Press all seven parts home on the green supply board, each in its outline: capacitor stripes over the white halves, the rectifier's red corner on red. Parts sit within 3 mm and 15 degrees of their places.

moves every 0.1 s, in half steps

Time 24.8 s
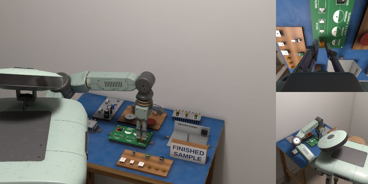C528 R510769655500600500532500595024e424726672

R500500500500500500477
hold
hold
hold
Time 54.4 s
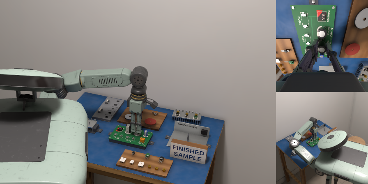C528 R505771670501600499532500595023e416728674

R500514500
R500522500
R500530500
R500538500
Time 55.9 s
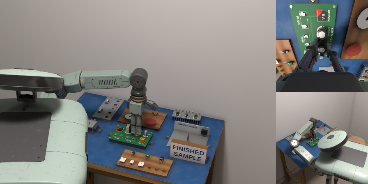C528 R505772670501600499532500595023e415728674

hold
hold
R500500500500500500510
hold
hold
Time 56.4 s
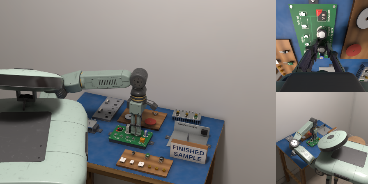C528 R505772670501600499532500595030e415728674

hold
hold
hold
R500486500
R500470500
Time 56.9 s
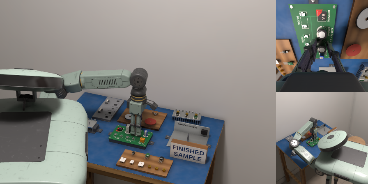C528 R505771670501600499532500595033e415728674

R497452503
R493444510
R485450529
R472464553501500501507
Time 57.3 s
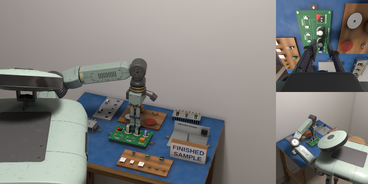C528 R503761672501600500532500595033e415724672

R457482575
R447494592
R443500602499498501500
R442502607
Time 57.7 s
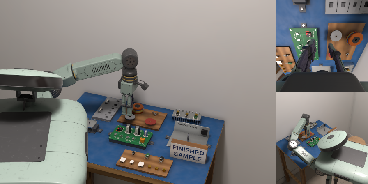C528 R493758690501600499531500595040e409726673

R442504607
R441510605
R441516605
R441522608
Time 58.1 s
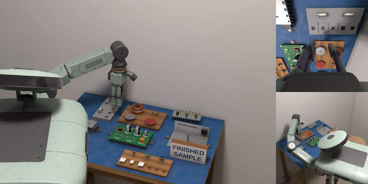C528 R480760712501600499531501595040e404729675

R443528602503498500500
R444532598
R455532583
R465532566
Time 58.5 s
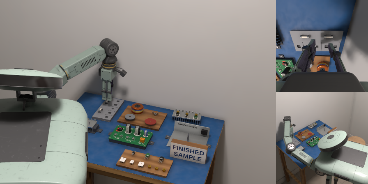C528 R469766732501600499530501595040e404734676

R481528539
R491526519
R497518506501500501500
R499510501
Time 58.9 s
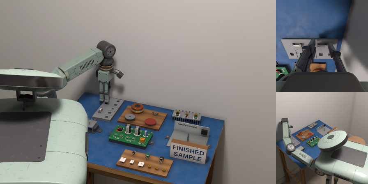C528 R466772738500600500530500595040e404736677

R500504500
hold
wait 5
R501504501
R501508501
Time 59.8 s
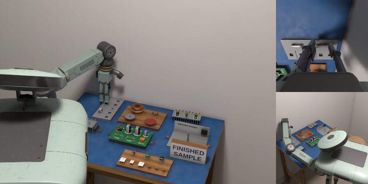C528 R466772738500600500530500595040e404737677

R501510501
R500508500
hold
hold
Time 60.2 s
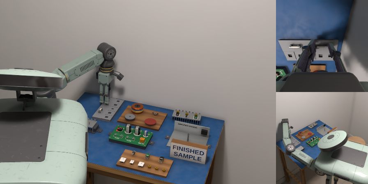C528 R466774738500600500530500595040e404737678

hold
R500500500500500500460
hold
hold
hold
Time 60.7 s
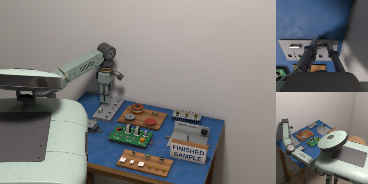C528 R466774738500600500530500595032e403737678

hold
hold
hold
hold
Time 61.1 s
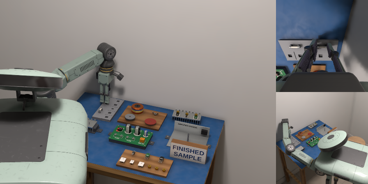C528 R466774738500600500530500595031e403737678

hold
hold
hold
hold
R500492500
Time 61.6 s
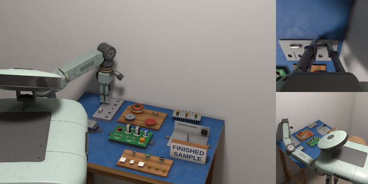C528 R466774738500600500530500595031e403737678

R500484497500498500500
R503470484500490500500
R508460467500480500500
R515452435500464500500
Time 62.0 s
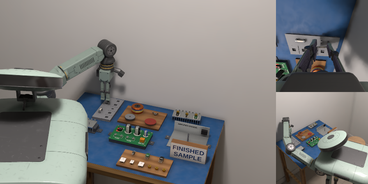C528 R467767733500600500520500598031e403734677

R520454408500448500500
R525464388500436500500
R527476377497428500500
R529488375496426499500
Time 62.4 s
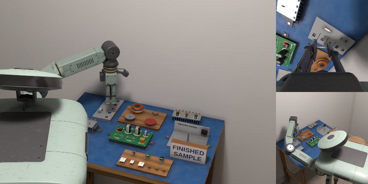C528 R473761710500600501474499596031e396727672

R530496374499424499500
R530500371499424499500e487484488
R530502368497424500500e499500499
R527504374496426499500e509510508
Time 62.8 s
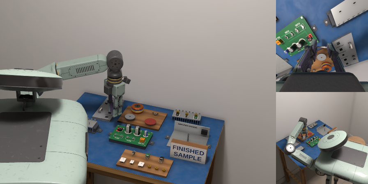C528 R479761683500600501428499569031e392723669

R528506382497430500500e515508508
R524512395499438499500e519506506
R520518418499452499500e519512509
R511522451497470500500e512516511
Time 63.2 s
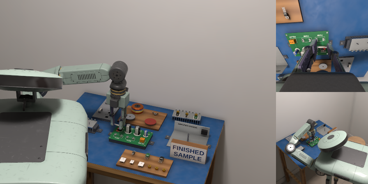C528 R483763664500600501406500535031e396724671

R507524477497486500500e508514509
R502526491
R500526497
R500524500
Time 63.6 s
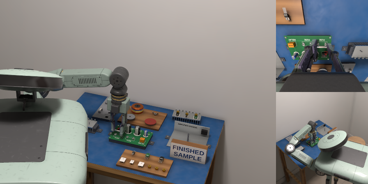C528 R484769662500600500405500532031e396726672

R501520501
R500514500
R500510500
hold
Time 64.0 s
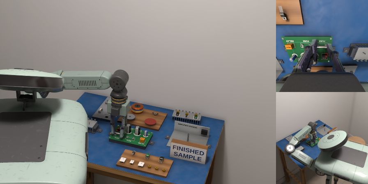C528 R484771662500600500405500532031e396728673

hold
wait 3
R500500500505500510500
R500500500507498519500
R500504500505498515500
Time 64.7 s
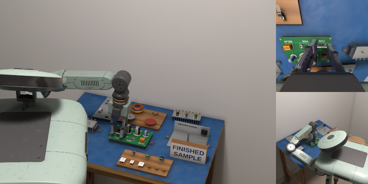C528 R484771662493600503405493531031e400725672

R500506500
R503504500
R507504498
R507508498498500493500
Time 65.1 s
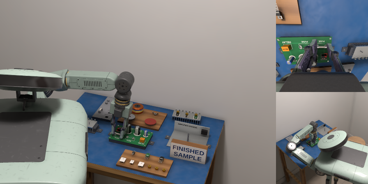C528 R484772662491600503405490531031e401725672

R501512499495500485500
R499518501493500483500
R499522501495500490500
R499522501
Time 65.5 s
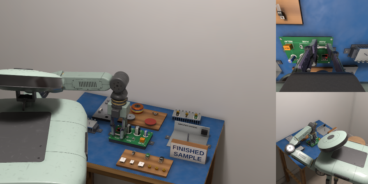C528 R484773662500600501405500531031e396728673

R499524501
hold
R499524501497500500500
R499516501
R499508501
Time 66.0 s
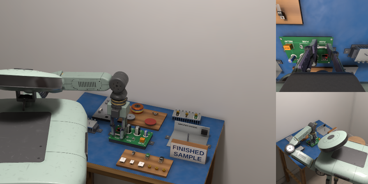C528 R484773662500600501405500531031e396728673

R499502501
R499498501
hold
R500496500
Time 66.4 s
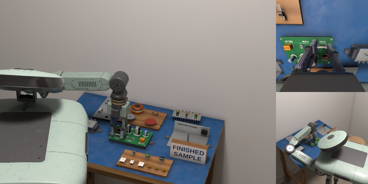C528 R484773662500600500405500531031e396728673

hold
hold
R500500500
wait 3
R500500500500500500510
R500500500500500500509
hold
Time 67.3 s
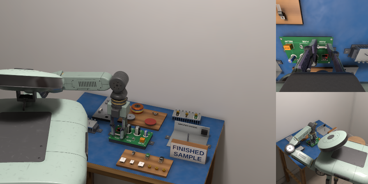C528 R484773662500600500405500531035e396728673

hold
hold
hold
R500486500
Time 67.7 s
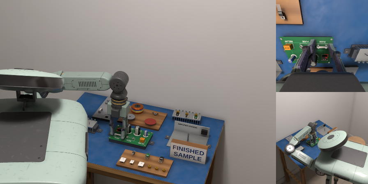C528 R484773662500600500405500531040e396728673

R497468503500502500500
R492450515500512500500
R486442531500524500500
R475446555500544500500
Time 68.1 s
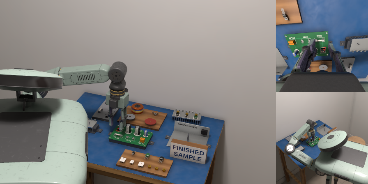C528 R482762667500600500410500543040e395726672

R466462577500564500500
R458484594500578500500
R454502609501588501500e472530507
R452516610501590501500e466510496
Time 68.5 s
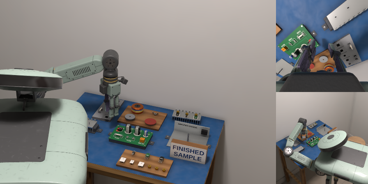C528 R473760687500600500447501585040e391732674

R451522612503592500500e467508495
R452530607503590500500e474508496
R455532602501586501500e483516501
R462532587501574501500e490506499
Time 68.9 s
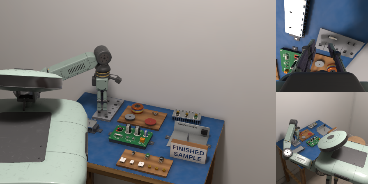C528 R463765709500600499508501600040e386734673

R470534572501560501500e490508499
R483530543503536500500e493510502
R491526522501518499500e495510503
R497520506e496506502
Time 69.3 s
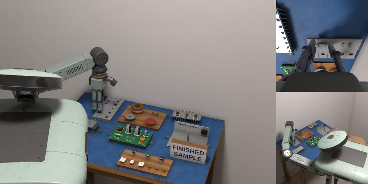C528 R459771717500600499530500595040e385736674

R500512500e496508502
Re499504501
R500502500
hold
hold
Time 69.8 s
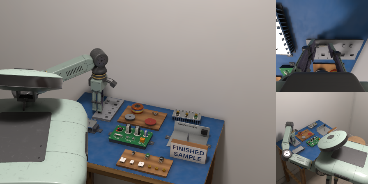C528 R459772717501600500530500595040e384737674

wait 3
R500502500
R501506501
R500508503
R500508500
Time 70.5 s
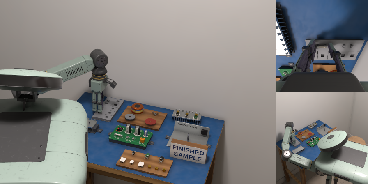C528 R459774717501600500530500595040e384738674

hold
hold
hold
R500500500500500500460
hold
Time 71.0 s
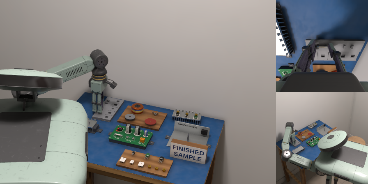C528 R459774717501600500530500595039e384738674

hold
hold
hold
hold
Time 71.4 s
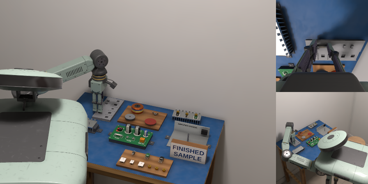C528 R459774717501600500530500595032e384738674

hold
hold
hold
hold
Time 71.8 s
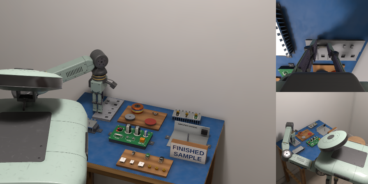C528 R459774717501600500530500595031e384738674

R500492500
R501482499
R509468487500490500500
R518456471500478500500
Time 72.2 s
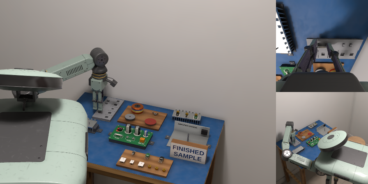C528 R460770716501600500527500596031e385736674

R534452447501460501500
R547454424500442500500
R560462403500428500500
R565474394499422499500
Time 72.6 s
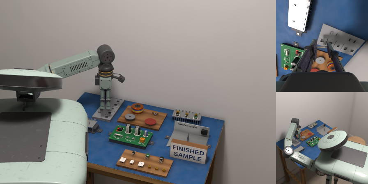C528 R469761701500600501489499599031e388727671

R569488393499420499500e535470491
R568498391499416499500e544492505
R569504390499416499500e551498509
R566508393499418499500e557502511
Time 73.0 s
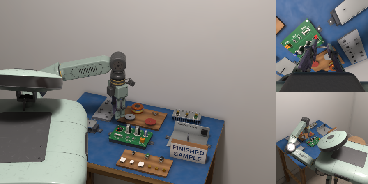C528 R484760678500600501436499577031e397723670

R563512400499424499500e562510512
R553518414499432499500e556510510
R540524437499450499500e540504503
R527526457499466499500e529512507
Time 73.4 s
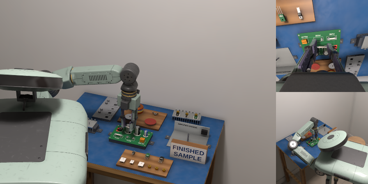C528 R495763660500600501408499539031e408723672

R513528479499482499500e515526513
R504530493e508532515
R500524500e501524511
R499520501
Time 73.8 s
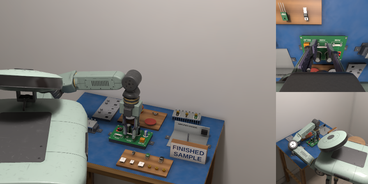C528 R497769658500600501405500531031e410729674

R499516501
R499510501
R500504500
hold
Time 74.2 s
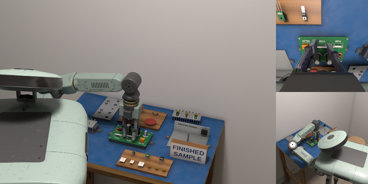C528 R497771658500600501405500531031e410730675

hold
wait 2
R501502501503500511500
R501502501505500521500
R503504500507500517500
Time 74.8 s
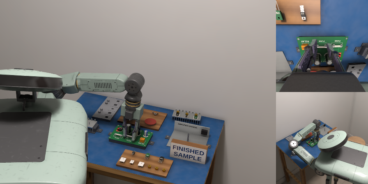C528 R497772658493600502405492531031e414728674

R503506500
R504506498
R507506498499500499500
R504508498497502492500
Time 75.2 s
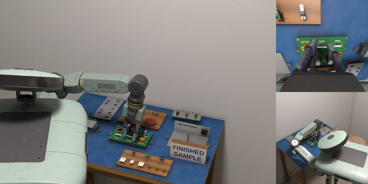C528 R498772658490599504406489531031e416727673

R503512500493502483500
R500520500493500483500
R500524500495500490500
R500528500
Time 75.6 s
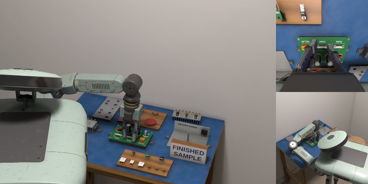C528 R497773658500600502405499531031e411730675

R500526500
hold
hold
R500518500
R500510500
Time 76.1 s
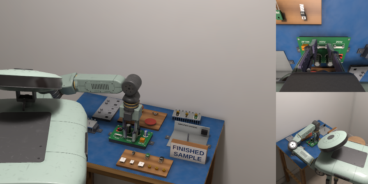C528 R497773658500600502405500531031e410730675

R500504500
R500498500
hold
hold
